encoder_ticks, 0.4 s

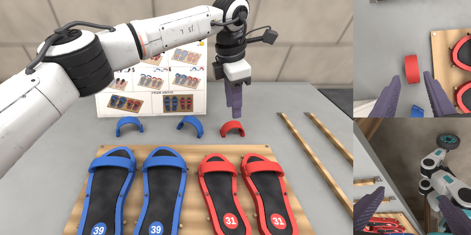R joints 70 114 -77 82 -47 102 -113, 210 -549 103, 7 61 -79, -99 11 0, 103. L joints 97 3 -86 52 -82 84 -21, 589 -38 116, 9 -24 -97, -94 -34 0, 44. Torso joints 280. Base. Camera 151 22 437, 72 20 -66, 26 -96 0
2846,3349,1170,2981,1515,3207,763,103,3150,2083,1075,2642,1112,3004,1813,44,280,0,0,2048

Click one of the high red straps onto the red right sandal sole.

2846,3349,1170,2981,1515,3207,763,103,3110,2042,1059,2587,1096,2967,1782,54,280,0,0,2048
